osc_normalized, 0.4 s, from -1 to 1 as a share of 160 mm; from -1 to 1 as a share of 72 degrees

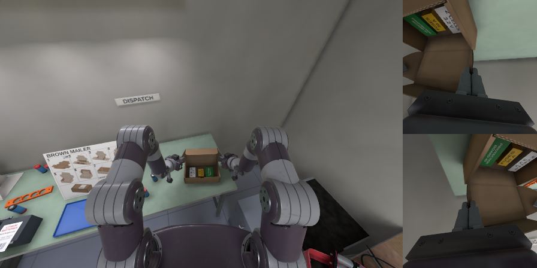R 536 -122 153, 71 36 -61, -47 88 -3, 6. L 524 127 154, 73 -30 -61, 39 92 1, 6. Base. Camera 25 0 849, 72 0 -69, 1 -100 0

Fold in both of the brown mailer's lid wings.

[-0.026, 0.096, -0.001, 0.018, 0.002, -0.296, 1.00, -0.012, -0.093, -0.002, -0.010, -0.002, 0.307, 0.99, 0.000, 0.000, 0.000]
